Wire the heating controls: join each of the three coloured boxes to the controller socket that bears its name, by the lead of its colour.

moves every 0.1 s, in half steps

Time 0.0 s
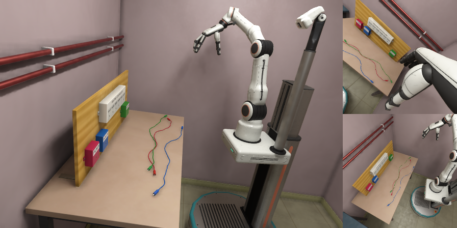C522 R569545672501600501400501491136t521485675i530648677m506649678r482650673l460647646e630525592

R501498498
Ri499500500m500497500
Ri497500500m500473498r500485502l500497502
Ri494500500m501438479r501441491l502469509
Ri493500499m502425446r502418458l509424494
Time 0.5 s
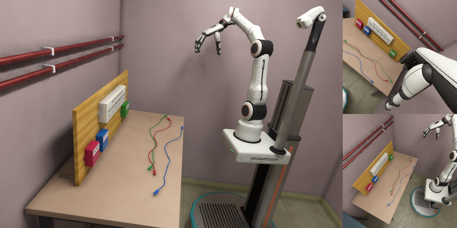C522 R569544672501600501400501491125t521485675i526649677m506613672r482622674l461636651e630525592

Rm503449441r503434425l510416453
Rm502480460r502473443l505453435
Rm501496486r501495474l502489452
Rm500499492l500500485
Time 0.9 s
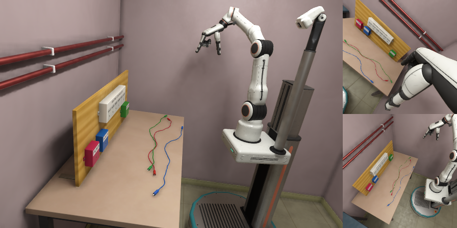C522 R569544672501600501400501491097t521484675i522643678m509562612r485557601l469555591e630525592

Rm500500494r501500497l501500497
Rm500500495r501500497l501500497 B505500501
Rr500500497l500501496 B517499503
Rr500500497l500500498 B533498506
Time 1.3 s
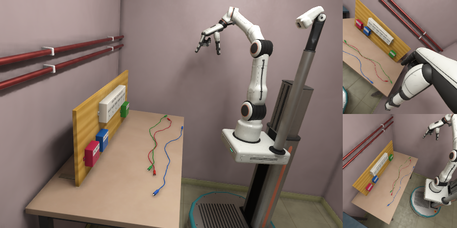C522 R567544672500600500400500491097t521484675i522643678m509562606r486556597l470555586e627525592

Rr500500497l500501499 B545497509
Rr500501498 B552497510
B553497510
B547497509
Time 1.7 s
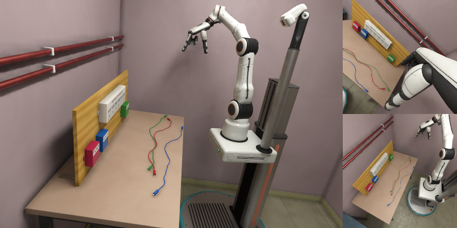C522 R542544669500600501401501488097t521484675i522643678m509562605r486557594l470556585e605525591

R501500498 B536498507
B521499505
hold
hold
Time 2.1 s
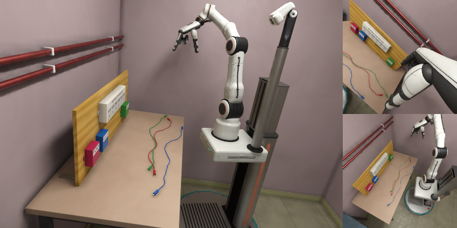C522 R529545667501600501401501486097t521484675i522643678m509562605r486557594l470556585e594525590

hold
hold
hold
hold
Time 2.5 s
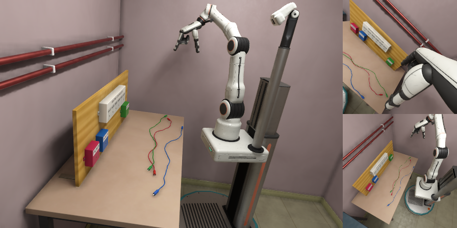C522 R531545667501600501401501487097t521484675i522643678m509562605r486557594l470556585e595525590

hold
hold
R501500498
R501508498e500508500
R501518498e500520500
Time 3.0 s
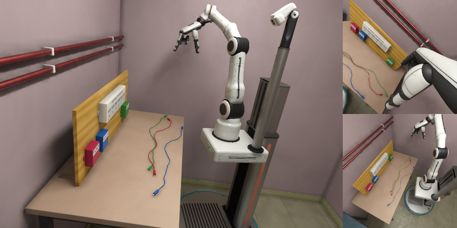C522 R531546667501600501401501487097t521484675i522643678m509562605r486557594l470556585e595525590

R501528498e499530502
R499536497e500538500
R499546497e501542498
R501552498e501542496
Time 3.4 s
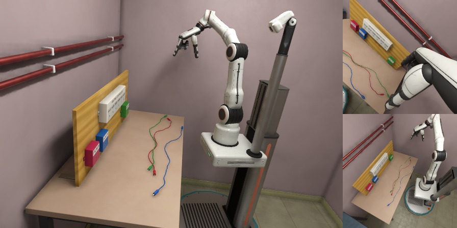C522 R530555667501600500401501487097t521484675i522643678m509562605r486557594l470556585e595533590

R501546498e501542498
R501542498e500542500
R501542498e500542500
R501542498e500542500
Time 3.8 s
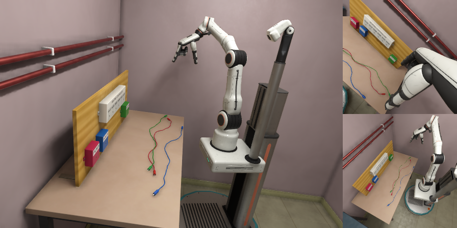C522 R531565667501600500401501487097t521484675i522643678m509562605r486557594l470556585e595542589

R501540498e500542500
R501538498e499542502
R501540498e499542502
R499542497e500542500
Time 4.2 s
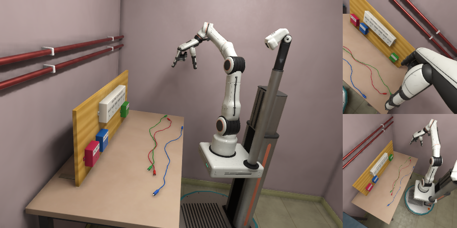C522 R531574667501600501401501487097t521484675i522643678m509562605r486557594l470556585e595552589

R498540499e499542502
R501540498e499542502
R501542498e500542500
R501540498e500542500
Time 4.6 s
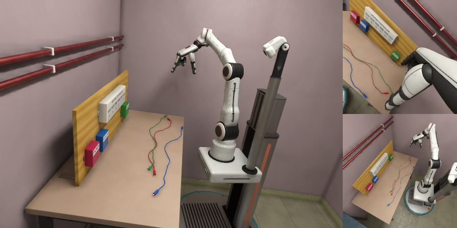C522 R531584667501600501401501487097t521484675i522643678m509562605r486557594l470556585e595561589

R501540498e500542500
R501542498e500542500
R501540498e500542500
R498538499e499542502
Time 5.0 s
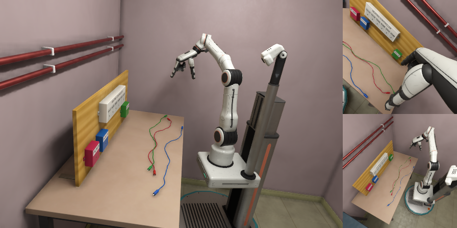C522 R531592667501600501401501487097t521484675i522643678m509562605r486557594l470556585e595570589

R498540499e499542502
R501538498e499542502
R501530498e498542506
R501518498e498532506
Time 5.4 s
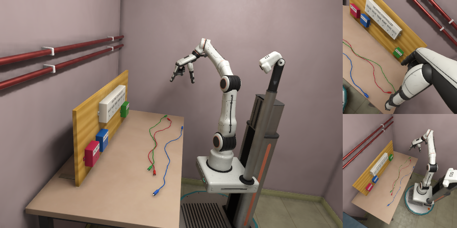C522 R531600667501600501401501487097t521484675i522643678m509562605r486557594l470556585e595579590

R501508498
hold
hold
hold
hold
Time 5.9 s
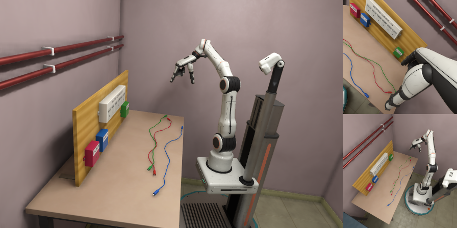C522 R531600667501600501401501487097t521484675i522643678m509562605r486557594l470556585e595581590

R493500502492506499500t500504501i500497500
R486502503483512500500t500510501i500492500
R481506506477516500500t500514501i500492499
R478506507472520501500t500513500i500494498
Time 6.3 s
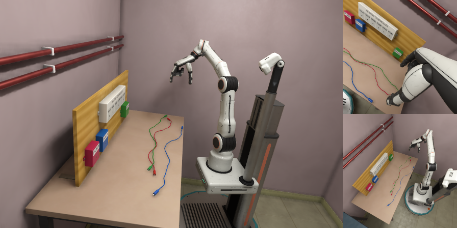C522 R527601667500599487400500496078t522497677i522633678m509562605r486557594l470556585e593582594

R478506507470522502500t500512500i500492499
R478508507470524502500t500512500i500488500
R479508505471524502500t500512500i500486500
R478508507473526505500t500511500i500487497
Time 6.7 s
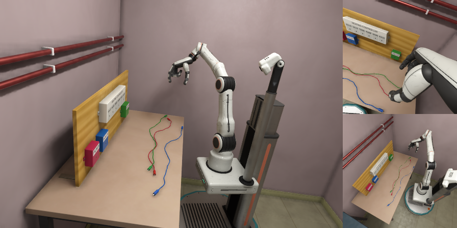C522 R522602668495594465401500514055t522513677i522617678m509562605r486557594l470556585e591584601

R480508508475528506500t500510499i500487489
R483510507475528506500t500509494i501487482
R483512505476530506500t500510486i502489483
R485512505478530507500t501508485i502490491
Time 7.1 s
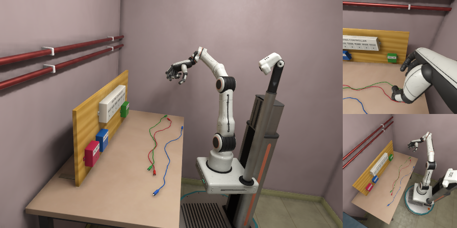C522 R518604669484586452405501533035t522525670i523601659m509562605r486557594l470556585e592584601

R485512505480532508500t500503492i501491498
R487514506483534507500t501506491i500495500
R488514504485534507500t501511494i500497500
R490514505485534505500t502510495
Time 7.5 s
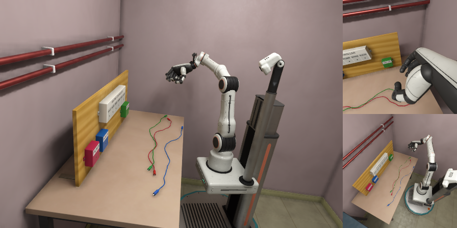C522 R513607670465576445418503557019t523537655i524593657m509562605r486557594l470556585e594582595

R490516503486536503500t500499501
R492518504488536504500t500501498i501493497m500500498r500500498l500500498
R493518502489538502500t500500499i500499499m500500501r500500499l501500500
R494518504489538500500t500502499i500499500m500500501
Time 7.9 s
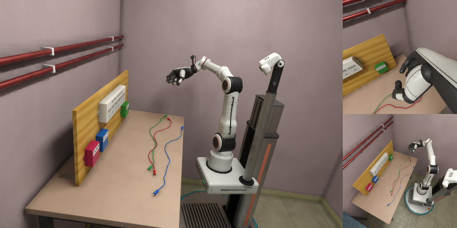C522 R511610672451570448433508574015t524539654i525589655m509561604r486557593l470556584e597580585

R495518502492538499500t501507499i501496499m500501498r500500498l500500499
R495518502492538497500t501502500i500501500m500501500r500500501l500500501
R496518501493538495500t500501501r500500501
R497520503492536493500t500499501i499503501m500500502
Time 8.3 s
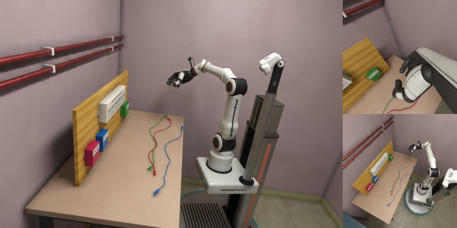C522 R509615673437567460460516590014t524542655i525591656m509562605r486557594l470556585e600579575

R499520504493536491500
R497520503493536491500
R499522504491536490500
R501522504489536490500
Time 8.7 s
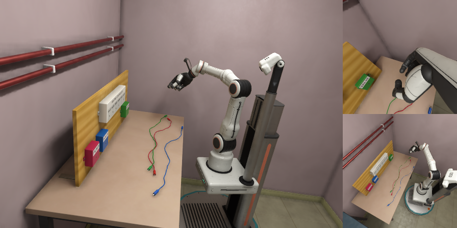C522 R509620675432568473486525596014t524542655i524591656m509562605r486557594l470556585e603580568

R501522504489536490500
R499524504489536490500
R501528504488534491500
R502530505488534491500
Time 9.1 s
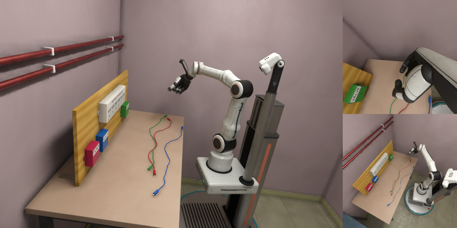C522 R509626678431571485514533593014t524542655i524591656m509562605r486557594l470556585e605580567

R502532505490536492500
R502534505490538492500
R505538504492538493500
R507542505492536493500
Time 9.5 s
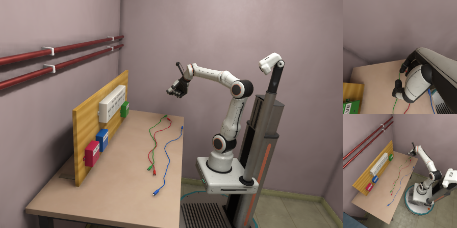C522 R510634680432573500541537583014t524542655i524591656m509562605r486557594l470556585e606580568

R508546503494536494500
R510552502496538492500
R515562501500538489500
R517568500504536484500
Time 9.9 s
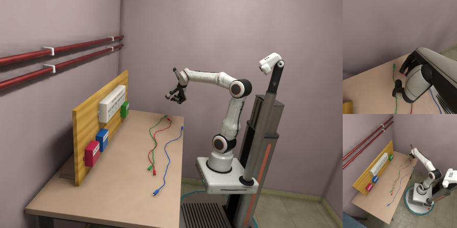C522 R513646681439578517564535568014t524542655i524591656m509562605r486557594l470556585e605579570

R520574497509530480500
R525580496513526475500
R526586499514524473500
R523594502515522471500
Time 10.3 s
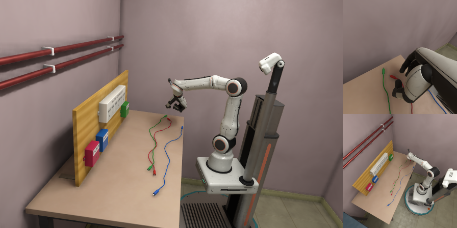C522 R519661682456583533579519558014t524542655i524591656m509562605r486557594l470556585e600579575

R516600508514520473500
R509600516510516478500
R502580518505510487500
R498554518503506492500
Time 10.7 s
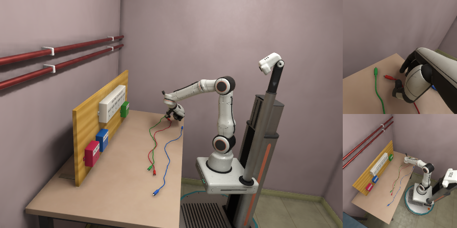C522 R521682686474586544587501549014t524542655i524591656m509562605r486557594l470556585e586581585

R498526510
hold
hold
hold
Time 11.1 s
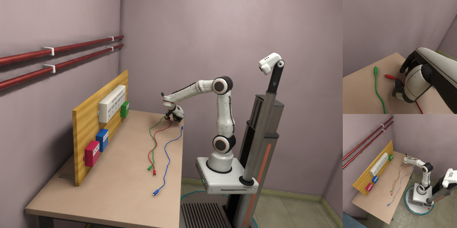C522 R521684687475586545587500548014t524542655i524591656m509562605r486557594l470556585e583582587

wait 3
R500496500
hold
R501498498
hold
hold
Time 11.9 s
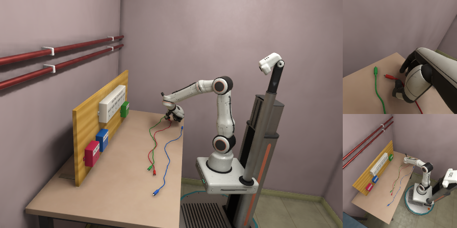C522 R521684687475586545587500548014t524542655i524591656m509562605r486557594l470556585e583582587

R495504513
R489508526
R486516533
R487520529
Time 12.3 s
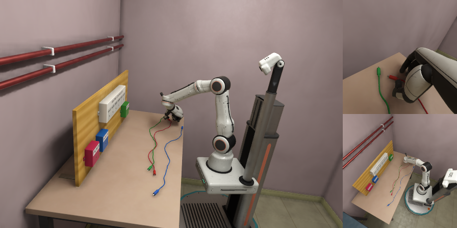C522 R519686692475586545587500548014t524542655i524591656m509562605r486557594l470556585e580583590

R491522520
R494516511
R499508504
hold
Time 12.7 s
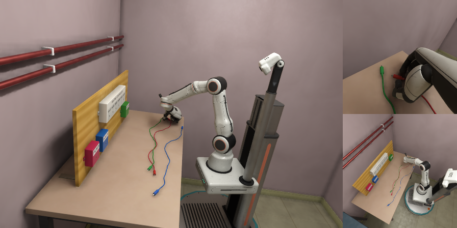C522 R517690695475586545587500548014t524542655i524591656m509562605r486557594l470556585e576585593

hold
hold
R501500498
R502504501
R502508501
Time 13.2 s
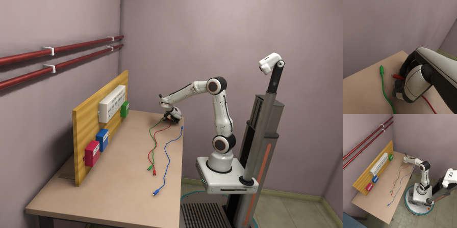C522 R518691695475586545587500549014t524542655i524591656m509562605r486557594l470556585e576585593

R504508501
R504508501
R503508503
R501498498
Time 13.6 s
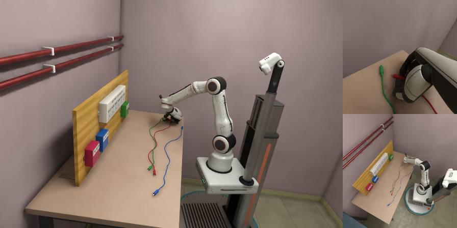C522 R518692696475586545587500549013t525542654i525591656m509562605r486557594l470556585e576585594

hold
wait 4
Rt500504500i500498501
Rt500506500i501496500
Ri501495500
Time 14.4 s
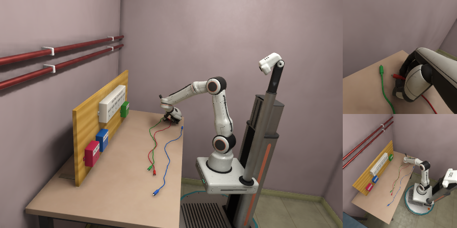C522 R518692696475586545587500549011t524544655i525590657m509562605r486557594l470556585e576585594

Rt500503500i501495500
Ri500495500
Rt500502500i500495500
Rt500503500i500495500
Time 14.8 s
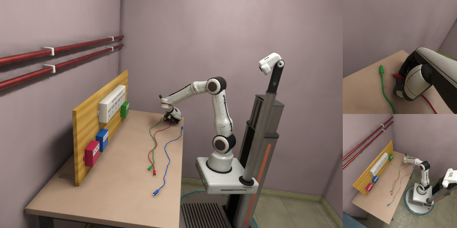C522 R518692696475586545587500549003t525548655i526583657m509562605r486557594l470556585e576585594

Rt500503500i501495500
Rt500504500i501495500
Rt500501498i500498498r500500499l500500499
Rt500504497i500495496m500500496r500500496l500500496
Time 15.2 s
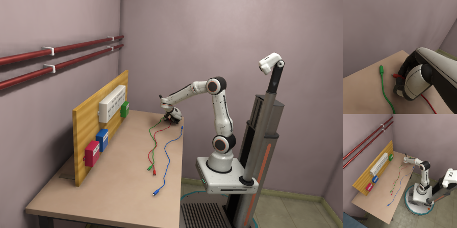C522 R518691696475586545587500549000t525550655i526580657m509562605r486557594l470556585e576585594

Rt501507496i501493495l501500496
Rt501508497m500500495r500500496l501501496
Rt501509497i501492497m500500495r500500496l501501496
R500500500r500500496
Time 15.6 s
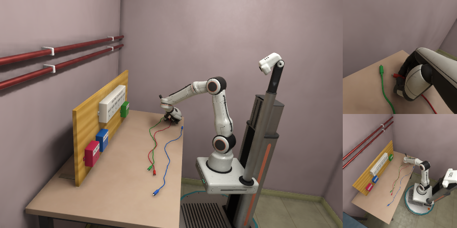C522 R518692696475586545587500549000t525551654i526579656m509562599r486557588l470557579e576585594

Rm500500496r500501496l500501497
R501500498m500500496r500501496l500501497
hold
Rm500500496r499501496l500501497
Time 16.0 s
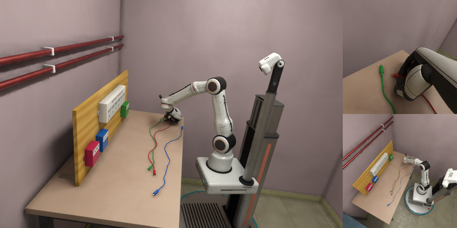C522 R518692696475586545587500549000t524551654i526579657m509562594r487558583l470558575e576585594

hold
Ri502491495m500501497r499502498l500501498
Rm500502498r500502499
Rr500502499
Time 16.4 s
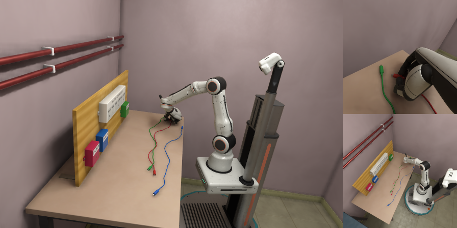C522 R518692696475586545587500549000t524551654i526579656m509563590r486559580l469559573e576585594

Rm500501499r500502499
hold
hold
R499476496502498501500
R495452490504496501500
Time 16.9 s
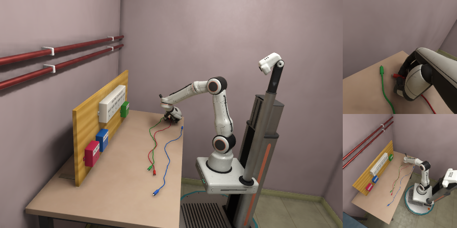C522 R518688695474585545587500549000t524551654i526579656m509564589r486561580l469559573e577584593

R487430472509492505500
R477424451512488509500
R467428433517484511500
R460442422519480511500
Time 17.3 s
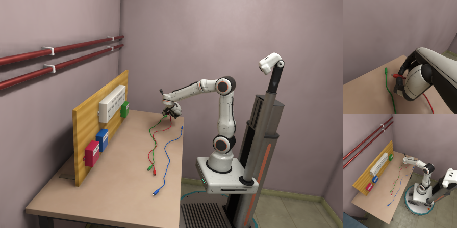C522 R511673684465579551582499558000t524551654i526579656m509564589r486561580l469559573e587581583

R456454416521478514500
R457460414520476516500
R455464413515476516500
R452464415512476515500
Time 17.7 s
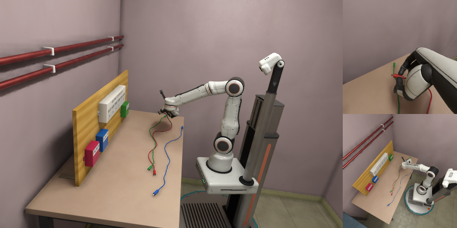C522 R501664666448567553571499570000t524551654i526579656m509564589r486561580l469559573e598579576

R448464413509476512500
R450466414505478510500
R450466416502478507500t502509496
R447468417501478504500
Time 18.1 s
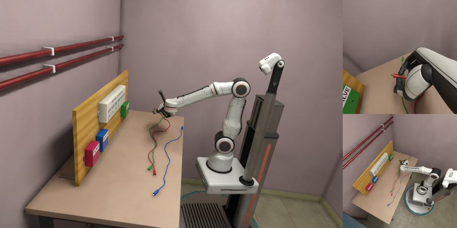C522 R491657649437561548560500580000t524551654i526579656m509564589r486561580l469559573e605579574

R445466416499478502500
R443466416496476501500
R447464417492476497500
R450462416494478494500
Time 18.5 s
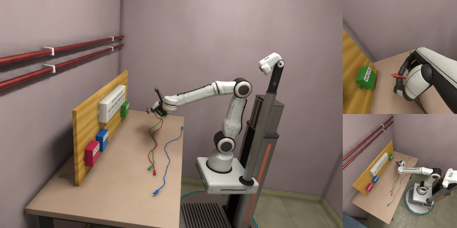C522 R478649628430563535546501589000t525551654i526579656m509564589r486561580l469559573e607580575

R452458415493478489500
R453456413493476485500
R457452414492476480500
R458452415491476478500
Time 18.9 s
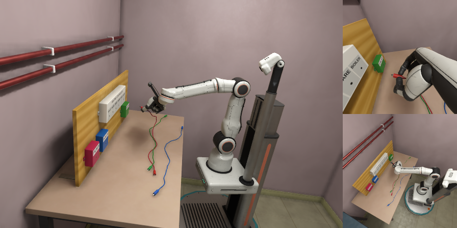C522 R470641611433571523534500594000t525551654i526579656m509564589r486561580l469559573e604579575

R453450413492476476500
R449456418494476475500
R435466428496478477500
R425476443496482482500
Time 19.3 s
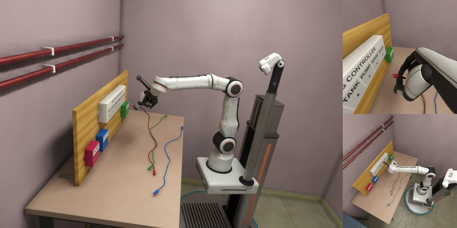C522 R457632591446584510517499599000t525551654i526579656m509564589r486561580l469559573e593580573

R429492466498490489500
R445500487498494495500
R471504498
hold
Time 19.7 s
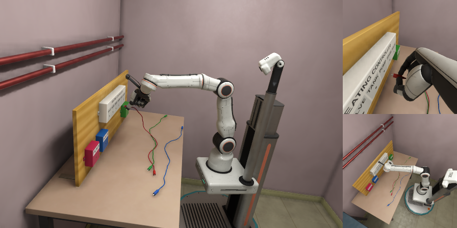C522 R448632587450587507514500599000t525551654i526579656m509564589r486561580l469559573e580582571

hold
hold
R501498503
hold
R501498504
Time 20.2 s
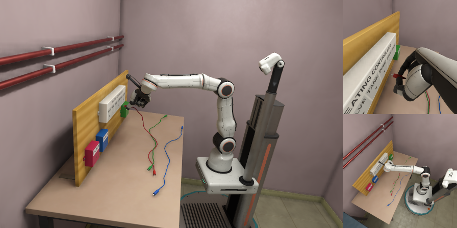C522 R448632588450586507514500599000t525551654i526579656m509564589r486561580l469559573e581582571

hold
hold
hold
R495496502
